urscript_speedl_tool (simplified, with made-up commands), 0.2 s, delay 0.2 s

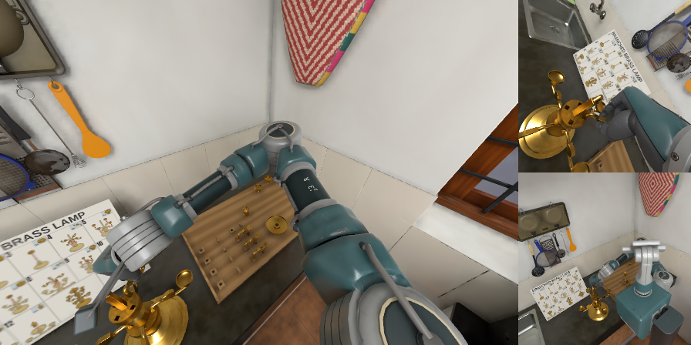R -303 448 172, -4 100 8, -99 -5 15, 0, tips 16 36 124, 17 56 125, 6 45 63, -10 43 56, -22 42 51. Base. Head -40 38. Camera 700, 0 62 79, 100 0 0

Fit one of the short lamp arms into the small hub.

speedl(in_tool([0.001, -0.001, 0.011, 0.00, 0.00, 0.00]), a=5)
rq_move(254)
set_thumb([0.000, 0.000, 0.000])
set_index([0.000, 0.000, 0.000])
set_middle([0.000, 0.000, 0.000])
set_ring([0.000, 0.000, 0.000])
set_little([0.000, 0.000, 0.000])
set_base([0.000, 0.000, 0.00])
set_head([0.00, 0.00])
